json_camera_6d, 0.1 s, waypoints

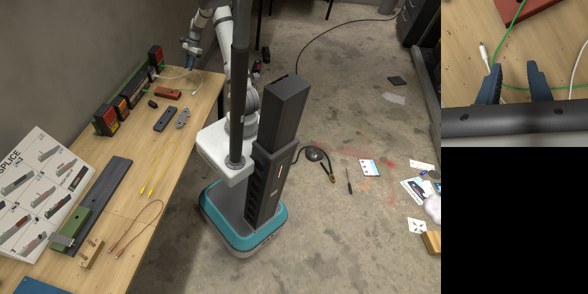R -185 -454 1476, -28 84 47, -77 -49 42, 30. Base. Camera 985, -2 -63 -77
{"arm": {"position": [-0.185, -0.454, 1.476], "rotation": [-0.578, 0.241, -0.779, -0.766, -0.488, 0.418], "gripper": 0.030}, "base": [0.000, 0.000, 0.000]}

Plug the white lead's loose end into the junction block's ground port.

{"arm": {"position": [-0.162, -0.439, 1.472], "rotation": [-0.477, 0.302, -0.825, -0.852, -0.390, 0.350], "gripper": 0.030}, "base": [0.001, 0.000, 0.000]}
